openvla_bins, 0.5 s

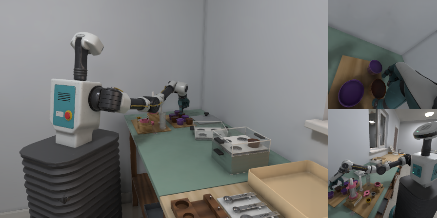R 130 20 1780, 1 97 25, 21 -24 95, 41, tips 15 8 124, 15 85 125, 6 44 74, -10 40 66, -21 39 59. Base. Camera 521, -1 -97 -25

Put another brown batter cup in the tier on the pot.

129 134 129 128 128 128 95 128 132 128 128 124 128 128 128 128 128 128 128 128 128 128 128 128 128
